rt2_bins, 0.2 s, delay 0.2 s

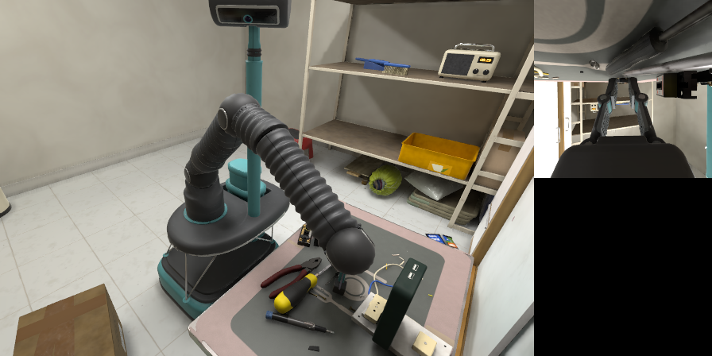R 41 584 20, -77 -25 -58, 32 -95 -3, 18. Camera 564 737 477, -67 -55 -49, -65 76 3

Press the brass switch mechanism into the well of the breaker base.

0 131 122 144 162 109 164 255
